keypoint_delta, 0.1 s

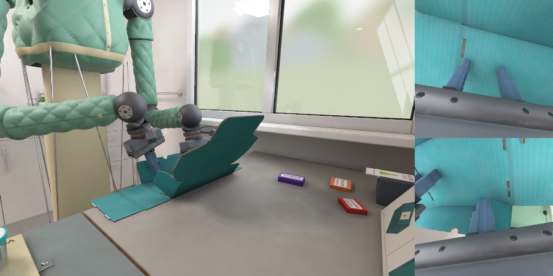R -163 211 626, 25 93 25, -61 36 -71, 0. L -21 247 695, 20 97 -17, -66 0 -75, 49. Base. Camera 1004, 0 17 99, 100 -2 0

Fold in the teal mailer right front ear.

R499499498500500499500500499 L500509500496500498503500504 B500500500
